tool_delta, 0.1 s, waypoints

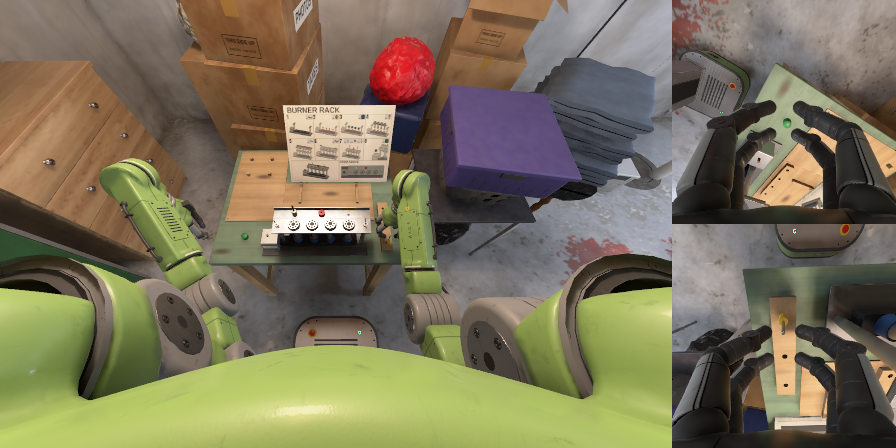R 191 710 348, 0 100 0, -100 0 0, 25, tips 18 -20 146, 18 21 146, -18 20 146, -18 -20 146. L -429 626 303, 0 100 0, -51 0 86, 18, tips 19 17 146, 18 -17 146, -18 -17 147, -18 17 146. Base. Head 0 62. Camera 788, 0 88 47, 100 0 0

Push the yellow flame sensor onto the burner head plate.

R500500530501499499484t500509497i500487496m500488496r500513496 L500501501500500500499t500498500i500500500m500500500r500500500 B501500500 E496500
